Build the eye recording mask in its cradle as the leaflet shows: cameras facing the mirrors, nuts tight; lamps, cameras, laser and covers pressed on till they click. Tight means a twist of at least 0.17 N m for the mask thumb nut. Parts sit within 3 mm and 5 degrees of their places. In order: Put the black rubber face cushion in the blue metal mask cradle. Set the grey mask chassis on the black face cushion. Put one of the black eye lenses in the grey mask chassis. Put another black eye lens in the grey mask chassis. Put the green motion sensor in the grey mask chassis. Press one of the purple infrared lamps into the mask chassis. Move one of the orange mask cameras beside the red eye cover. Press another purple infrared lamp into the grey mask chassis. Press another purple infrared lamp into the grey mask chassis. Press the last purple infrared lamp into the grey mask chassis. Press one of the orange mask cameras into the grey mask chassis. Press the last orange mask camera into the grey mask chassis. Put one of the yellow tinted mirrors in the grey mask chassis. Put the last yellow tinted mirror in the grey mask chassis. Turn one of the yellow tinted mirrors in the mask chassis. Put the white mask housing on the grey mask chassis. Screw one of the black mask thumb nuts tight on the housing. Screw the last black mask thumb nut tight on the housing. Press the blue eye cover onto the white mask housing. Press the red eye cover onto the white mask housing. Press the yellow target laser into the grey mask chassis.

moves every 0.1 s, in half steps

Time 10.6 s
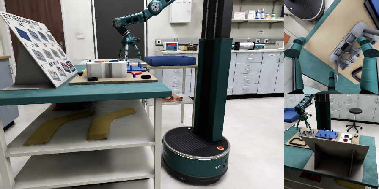C515 R475524592500600500408500461148t500416653i573542653m427542653e520443591

hold
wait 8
R496498501500500502500
R480492499497498508500t500506500i495497500m505497500
R460484500497494519500t500512500i490494500m510494500
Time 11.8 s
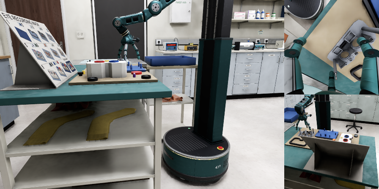C515 R472523592496600499408496460145t500419653i570540653m430540653e520443592

R438464505492486529500i490494500m510494500
R429444512489478536500t500509500i491495500m509495500
R446446518491478534500t500506500i491495500m509495500
R477472511497486519500t500505500i491495500m509495500
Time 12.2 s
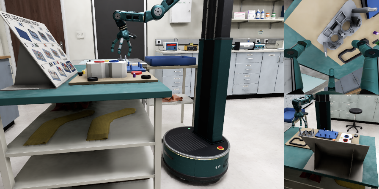C515 R460513594474596491418473449119t500431653i558533653m442533653e525449594

R497494505t500505500i491495500m509495500
Rt500507500i491495500m509495500
Rt500508500i490495500m510495500
Rt500508500i490494500m510494500
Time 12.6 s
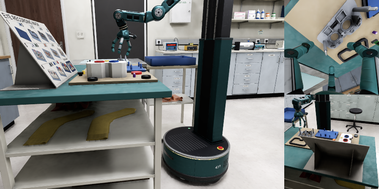C515 R459513594474596491419473448097t500439653i547527653m453527653e526450595

Rt500508500i490494500m510494500
Rt500508500i490494500m510494500
Rt500508500i490494500m510494500
Rt500508500i489494500m511494500
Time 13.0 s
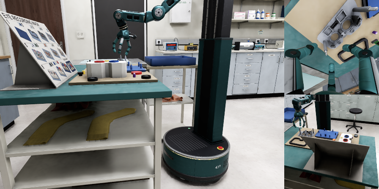C515 R460513595474596491419473448073t500449653i536521653m464521653e526450595

Rt500511500i489494500m511494500
Rt500512500i489494500m511494500
Rt500512500i495497500m505497500
Rt500513500i495497500m505497500
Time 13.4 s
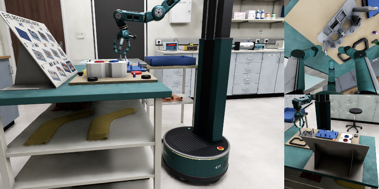C515 R460513595474596491419473448048t500463653i525515653m475515653e526450595

Rt500513499i496498499m504498499
Rt500506498i490494497m510494497
Rt500502500i498499500m502499500
R498496500501500496500t500502499i498499499m502499499
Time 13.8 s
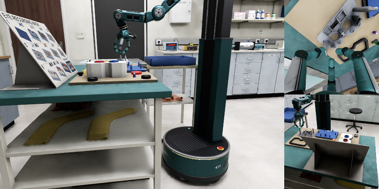C515 R460513595474596491419473448033t500471652i519511652m481511652e526450595

R494486501504500483500t500513496i488493494m512493494
R494474499506500473500t500502501i502501501m498501501
R494470499507500477500t500502500i497498499m503498499
R492472499505498489500t500495503i508505504m492505504
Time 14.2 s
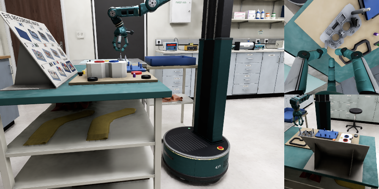C515 R459508595489599495416488447025t500476652i517510651m483510651e516436593

R476474503499492508500t500498501
R457470512495486521500
R449460540492472529500
R450450570491458534500
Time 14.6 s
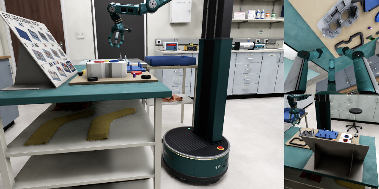C515 R450501600475596488428473436033t500475653i521512653m479512653e516437596

R472450597496450529500
R496452614503448522500
R519460620508450513500
R536468620513452504500
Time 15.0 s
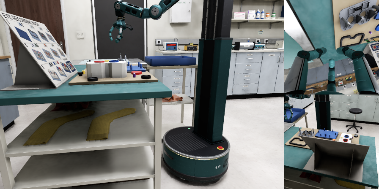C515 R449491623468592479460467415034t500475653i522512653m478512653e523446608

R547476616516456498500
R555482613520460495500
R560488610521462491500
R566490608520464487500
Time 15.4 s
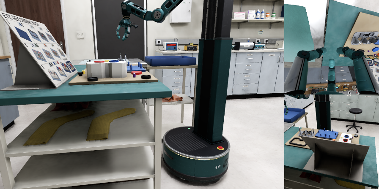C515 R462488647478596484485480403034t500475653i522512653m478512653e530451618

R572492605520468485500
R575494602520472483500
R576496594519474481500
R571500585518476481500
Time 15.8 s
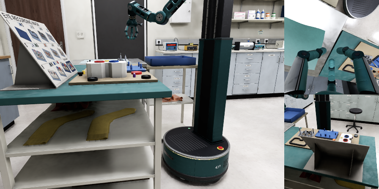C515 R478487668493600494504494400034t500475653i522512653m478512653e536454625

R556506567514482486500
R539512545510488488500
R521510521
hold
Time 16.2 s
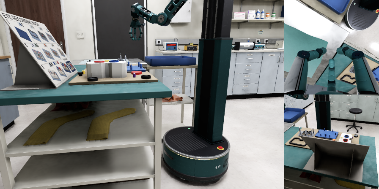C515 R485488677500600499511499401034t500475653i522512653m478512653e540456628

hold
hold
hold
hold
B500500507
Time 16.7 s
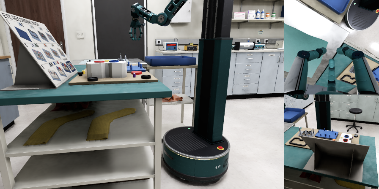C515 R485488676500600499511499401034t500475653i522512653m478512653e540456628

B500500521
R500500498 B501500538
R499500496 B501500552
R497500494 B501500562
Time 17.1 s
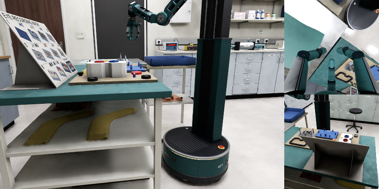C515 R478488661500600499523499403034t500475653i522512653m478512653e538456621

B501500570
B502500573
B502500572
B501500567
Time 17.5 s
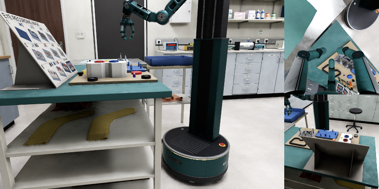C515 R468488632500600499543499410034t500475653i522512653m478512653e535456606

B501500558
B501500546
B501500531
R500500502 B501500515
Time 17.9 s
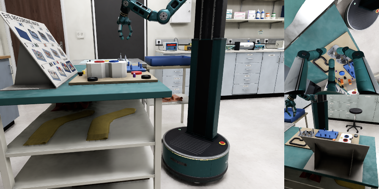C515 R466488615500600500553500415034t500475653i522512653m478512653e536456596

R501500506 B505500505
B516500502
B530500505
B543500508
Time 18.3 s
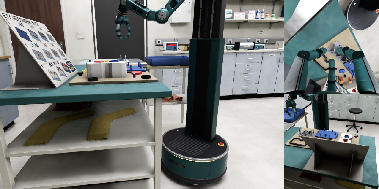C515 R461488609500600499554499416034t500475653i522512653m478512653e532456590

B553501511
B560501513
R497502494 B564501514
B565501513
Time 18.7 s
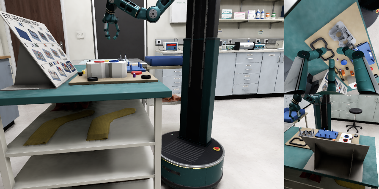C515 R444489583500600499557499418034t500475653i522512653m478512653e517456569

B563501513
B558501511
B549500509
B538500507
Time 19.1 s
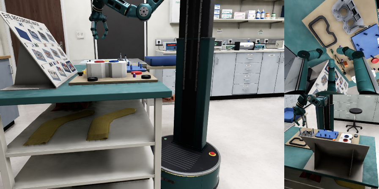C515 R430489560500600500560500420034t500475653i522512653m478512653e503456548

B525500505
B512500503
hold
hold
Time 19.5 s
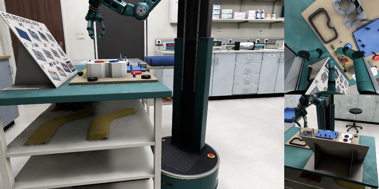C515 R427488555500600500560500420034t500475653i522512653m478512653e499456542

hold
hold
hold
hold
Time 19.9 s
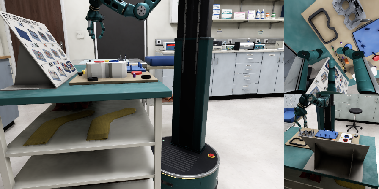C515 R427489555500600499560499420034t500475653i522512653m478512653e499456542

hold
hold
hold
hold
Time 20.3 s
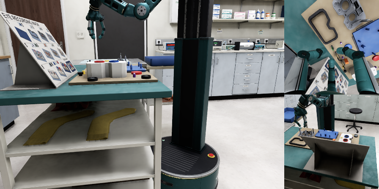C515 R427488556500600499560499420034t500475653i522512653m478512653e499456542

R501518518500504500500
R504536540500508500500
R507558566500514500500
R510570583500518500500
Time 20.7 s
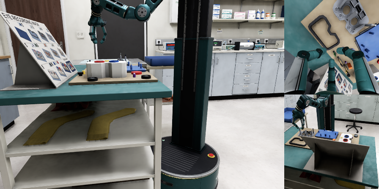C515 R428497565500600499554499416034t500475653i522512653m478512653e501457545

R509578592500518500500
R509580592502518502500
R509580590502518502500
R508574584502518502500
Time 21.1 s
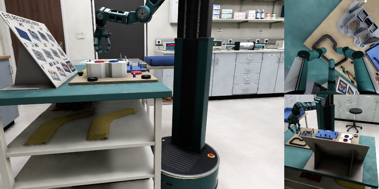C515 R430514584500600499543499410034t500475653i522512653m478512653e502458553

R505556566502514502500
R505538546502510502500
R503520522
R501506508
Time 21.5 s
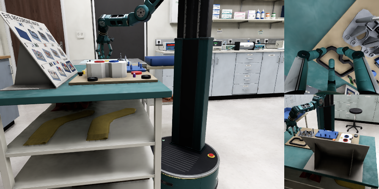C515 R431521593500600500537500407034t500475653i522512653m478512653e501456558

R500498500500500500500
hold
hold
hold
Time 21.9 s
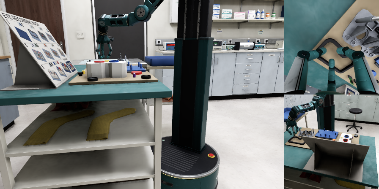C515 R431521593500600500537500407034t500475653i522512653m478512653e501456558

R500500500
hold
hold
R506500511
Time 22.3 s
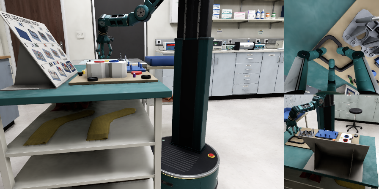C515 R431521593500600500537500407034t500475653i522512653m478512653e501456558

R517502532
R520510540
R517524532
R511536519
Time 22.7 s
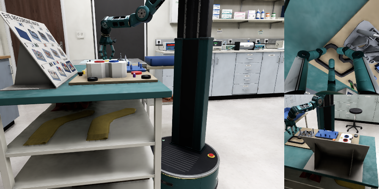C515 R435524600500600500537500407034t500475653i522512653m478512653e503456561

R505544507
R500540500
R500530498
R500516500
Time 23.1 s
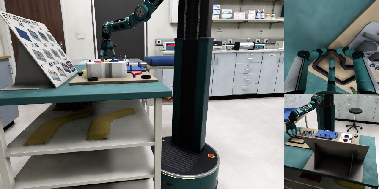C515 R435532600500600500537500407034t500474653i522512653m478512653e501455562

hold
R500502500
Rt500501500i499499500m501499500
Rt500506500i494496500m506496500
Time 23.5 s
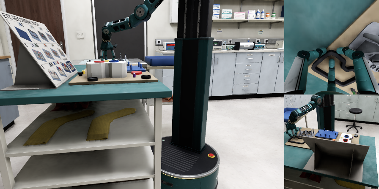C515 R435532600500600500537500407033t500475653i521512653m479512653e501454562

Rt500512500i489494500m511494500
Rt500508499i494497499m506497499
Rt500508497i490494495m510494495
Rt500513494i483490490m517490490
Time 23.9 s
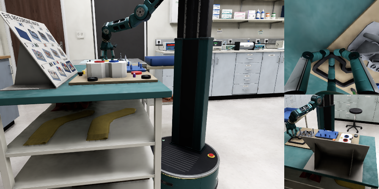C515 R435532600500600500537500407013t500485651i513507651m487507652e501454562

Rt500516492i479488487m521488487
Ri481489489
hold
hold
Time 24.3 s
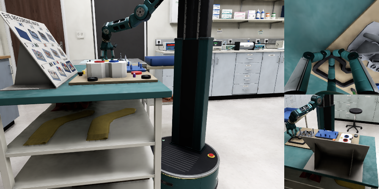C515 R435532600500600500537500407010t500487651i511506651m488507651e501454562

R500498500
R500488500e502492500
R500474500e502478500
R502468500e502466500
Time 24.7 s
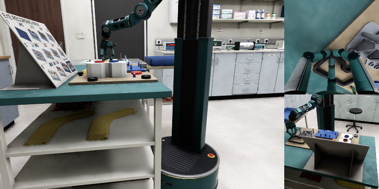C515 R435529600500600500537500407010t500487651i511506651m488507651e501452562

R502476500e500472500
Re500486500
R500498500
hold
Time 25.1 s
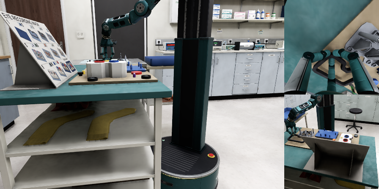C515 R435527600500600500537500407010t500487651i511506651m488507651e501449562

hold
hold
R494492485495506505500
R487486467488516512500i482491489m520488487
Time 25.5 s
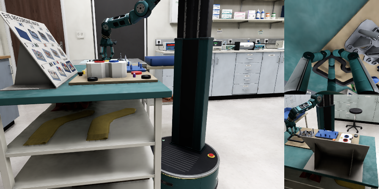C515 R434526598498600497534498406010t500487651i511506651m488507651e501449562

R486484443478532515500i482491489
R487486427472546514500i482491489
R491488412465558511500i482491489
R496488406463564509500i482491489
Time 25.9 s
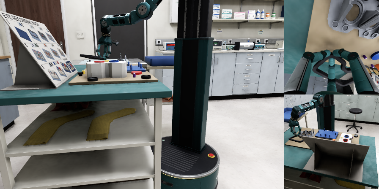C515 R431523582483597480501480402010t500487651i511506651m488507651e503452558

R505488406462568503500i482491489
R511488407464568499500i482492489
R511484411467568495500i482492489
R514484415469570492500i482492489
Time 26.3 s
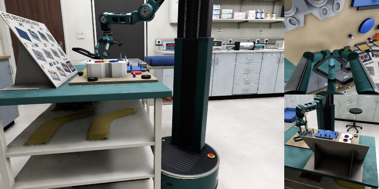C515 R433520562470590469456458421010t500487651i511506651m488507651e506455553

R513482419472570490500i482492489m520488487
R513484423476570489500i482492489m520488487
R508482430479570493500t499512494i482492489m520488487
R507482434483570494500i482492489m520488487
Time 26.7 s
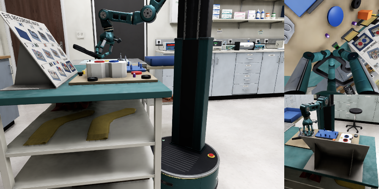C515 R435516547459587473422452460010t500487651i511506651m488507651e509458548

R501482439484568498500i482492489m520488487
R496482444484568502500i482492489m520488487
R494482446484568504500i482492489m520488487
R495482448484568504500i482492489m520488487
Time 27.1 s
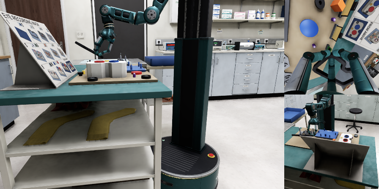C515 R434512535448585488414449507010t500487651i511506651m488507651e513461543

R499484450480568503500i482493489m520488487
R506486447478568499500t499512494i482493490m520488487
R522490444477568493500t499512494i482493490m520488487
R538494442474568486500t499512494i481493490m520488487
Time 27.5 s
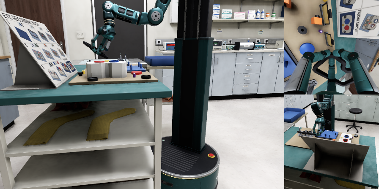C515 R436510524448585501429455554010t500487651i511506651m488507651e518463539

R560500439474564475500t499512493i481493489m520488487
R578506436475560465500t499512493i481493489m520487487
R594512438480554456500t499512493i481493489
R603516445485546452500t499512494i481493489
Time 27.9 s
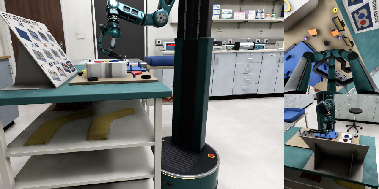C515 R454511511473596504451482585010t500487651i511506651m488507651e524466536

R603520457491534453500t499512494i481493489
R594524468496524458500t499512494i481493489
R570526482499514468500t499512494i481493489
R546528493501508478500t499512494i481493489
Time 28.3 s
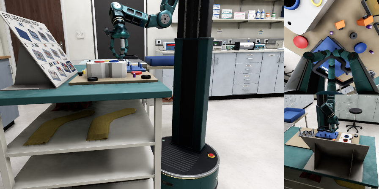C515 R472516505500600504462496592010t500487651i511506651m488507652e528468535

R522518499t499512494i481493489
R506506501t499512494i481494489
Rt499512494i481494489m520487487
Rt499512494i481494489m520487487
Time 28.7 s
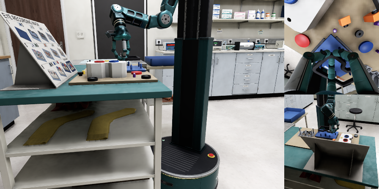C515 R474518505502600504462497593010t500487651i511506651m488507652e529468535

R500504500t499512494i481494490m520487487
R500518500496500501500t499512494i481494490m520487487
R500534502494500503500t499512494i481494490m520487487
R501544504t499512494i481494490m520487487
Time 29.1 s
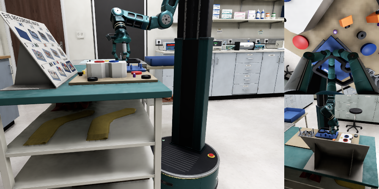C515 R474523505501600502462499593010t500487651i511506651m488507652e530468536

R500544502t499512493i481494489
R500536500t499512493i481494489
R500524500t499512493i481494489
R500512502t499512493i481494489
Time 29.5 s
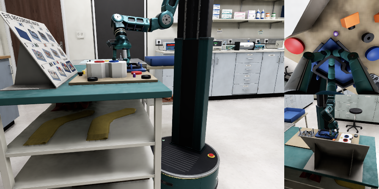C515 R474529505501600502462499593010t500487651i511506651m488507652e530468536

Rt499512494i481494489
Rt499512494i481494489
Rt499512494i481494490
Rt499509496i486495493m515490491
Rt500503499i495498498m505497498
Rt500499500i501500500m499500500
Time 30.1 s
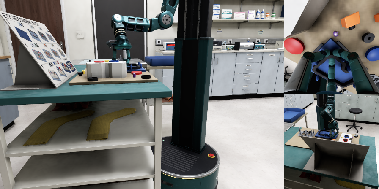C515 R474530506501600502462499593011t500486652i511507652m487507652e530468536

hold
Rt500498499i501501499m499501499
Rt500498499i502501499m498501499
R500500500t500494500i506504500m495503500
R500500500t500493501i508504501m494503501
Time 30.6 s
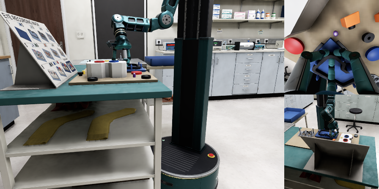C515 R474530506501600502462499593018t500483651i514508651m484509651e531468536

hold
Ri503502501m498501501
hold
hold
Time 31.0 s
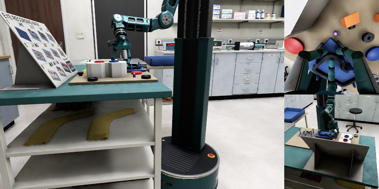C515 R474530506501600502462499593029t500477652i519511652m480511653e530468536

R500474500500502500500
R500446500500506500500t500502500i499499500m502499499
R499420504500512500500t500502499i497498498m504497498
R498410514500518500500t500507497i490494495m511494495
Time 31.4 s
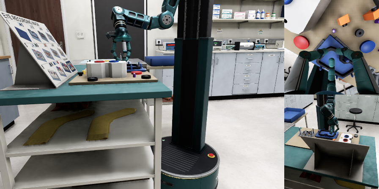C515 R473517506501600501468499595025t500479652i518510652m483510652e531469536

R494424539500520500500t500501500i498499500m502499500
R491448566500520502500t500505498i493496497m506496497
R488476585499520504500t500497502i505503503m495503503
R487492593499518508500i504502502
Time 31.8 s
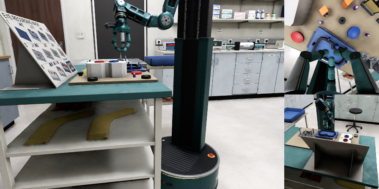C515 R471508520498600500482500598017t500481651i514508651m486508651e532469540

R487500607502520512500t500497502
R487500619502522516500
R484500626504522516500
R484500626506522513500
